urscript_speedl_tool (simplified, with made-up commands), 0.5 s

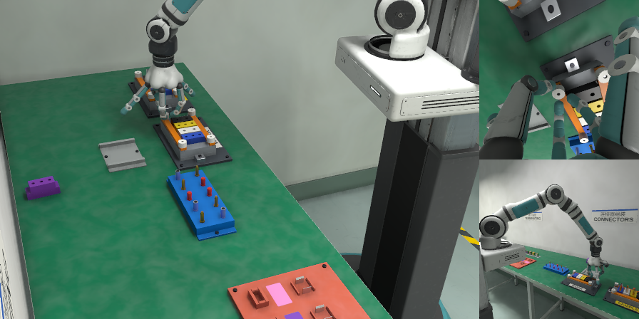R -186 813 1541, 0 100 0, 57 0 -82, 28, tips 0 -22 146, 112 -37 130, 13 18 146, -13 18 147, -112 -36 130. Base. Camera 884, 2 53 85, 100 -3 0

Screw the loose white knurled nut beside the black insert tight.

speedl(in_tool([0.000, 0.000, 0.003, -0.01, 0.00, -0.85]), a=5)
rq_move(210)
set_thumb([0.000, 0.000, 0.000])
set_index([0.000, 0.000, 0.000])
set_middle([0.000, 0.000, 0.000])
set_ring([0.000, 0.000, 0.000])
set_little([0.000, 0.000, 0.000])
set_base([0.000, 0.000, 0.000])
